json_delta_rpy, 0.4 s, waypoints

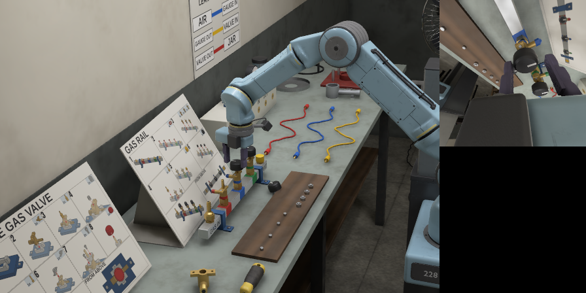R -13 -586 133, 0 -1 -100, -28 -96 1, 48. Base. Camera 1588 69 925, -84 -38 -39, -39 92 -5

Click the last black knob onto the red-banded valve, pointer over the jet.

{"arm": {"position": {"x": -32.7, "y": 26.4, "z": 38.7}, "rotation": {"roll": 0.0, "pitch": -1.8, "yaw": -18.7}}, "base": {"forward": -0.1, "left": 0.0, "turn_left": 0.0}}
